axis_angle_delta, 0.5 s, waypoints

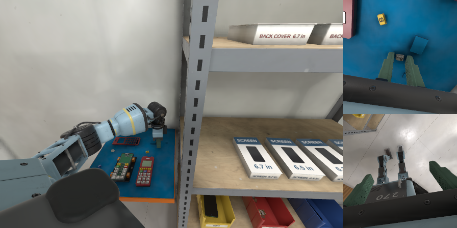R 264 -141 357, 0 0 -100, 0 -100 0, 110. L 538 458 19, 1 1 -100, 74 67 1, 23. Base. Head 39 32. Camera 151 57 548, 66 54 -52, 63 -78 0

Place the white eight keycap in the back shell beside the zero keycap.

right position: 0.0 0.0 0.0
left position: 0.0 0.0 -0.1; rotation: -0.75 -0.66 -0.02 0.5; gripper: 1.0
base: 0.0 0.0 0.0
